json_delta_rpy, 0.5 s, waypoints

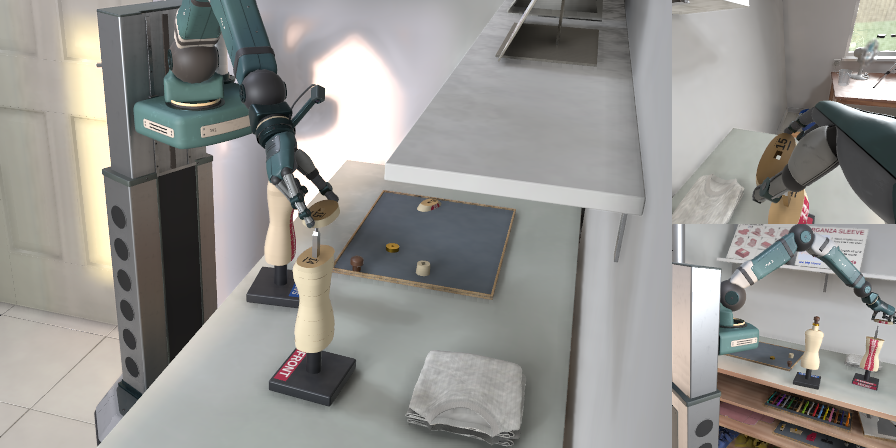R 747 -307 344, 64 25 -73, 35 -94 -1, 58, tips 15 -3 125, 15 96 126, 6 45 63. Base. Camera 1542 -1178 861, -60 68 -42, 74 67 3

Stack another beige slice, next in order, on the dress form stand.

{"arm": {"position": {"x": -22.0, "y": 12.5, "z": -12.0}, "rotation": {"roll": -0.2, "pitch": 0.3, "yaw": 0.2}, "grip": 0.44, "thumb": {"thumb_x": 0.4, "thumb_y": 6.1, "thumb_z": 1.1}, "index": {"index_x": 0.1, "index_y": -5.5, "index_z": 1.3}, "middle": {"middle_x": 0.0, "middle_y": 0.1, "middle_z": 0.0}}}
